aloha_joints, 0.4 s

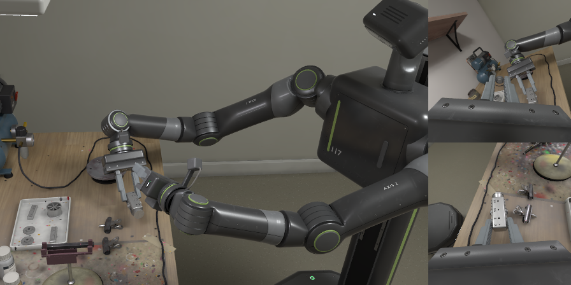R joints 40 40 62 81 -99 102, 624 -345 57, 15 71 -69, 98 -18 3, 29. L joints 66 -12 44 81 -66 -109, 657 -220 227, 2 -100 -7, -78 3 -63, 17. Torso joints 597. Camera 1089 580 858, -53 -67 -51, -81 58 8
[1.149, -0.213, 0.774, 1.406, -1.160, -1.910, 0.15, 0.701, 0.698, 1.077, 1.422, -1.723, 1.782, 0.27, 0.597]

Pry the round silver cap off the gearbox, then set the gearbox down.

[1.165, -0.218, 0.708, 1.547, -1.159, -2.026, 0.10, 0.678, 0.678, 0.983, 1.426, -1.702, 1.687, 0.00, 0.598]
